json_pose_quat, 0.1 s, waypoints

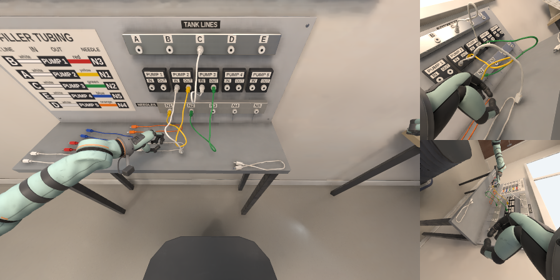R 340 -443 1152, 45 -12 -88, 26 97 0, 0, tips 15 30 91, 16 48 92, 5 36 62. L 464 186 954, 31 -33 -89, -77 47 -44, 0, tips 15 -30 90, 16 -48 92, 6 -37 62. Base. Head 0 43. Camera 136 0 1372, 65 0 -76, 0 -100 0
{"right": {"position": [0.340, -0.443, 1.152], "rotation": [0.238, 0.126, 0.963, -0.029], "gripper": 0.000, "thumb": [0.015, 0.030, 0.091], "index": [0.016, 0.048, 0.092], "middle": [0.005, 0.036, 0.062]}, "left": {"position": [0.464, 0.186, 0.954], "rotation": [0.057, -0.465, 0.855, -0.224], "gripper": 0.000, "thumb": [0.015, -0.030, 0.090], "index": [0.016, -0.048, 0.092], "middle": [0.006, -0.037, 0.062]}, "base": [0.000, 0.000, 0.000], "head": [0.000, 0.749]}

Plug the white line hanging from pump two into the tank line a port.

{"right": {"position": [0.339, -0.443, 1.152], "rotation": [0.239, 0.125, 0.962, -0.033], "gripper": 0.001, "middle": [0.005, 0.037, 0.062]}, "left": {"position": [0.487, 0.164, 0.913], "rotation": [0.059, -0.469, 0.851, -0.230], "gripper": 0.003, "thumb": [0.015, -0.026, 0.090], "index": [0.015, -0.052, 0.092]}, "base": [0.000, -0.001, 0.000], "head": [0.002, 0.746]}
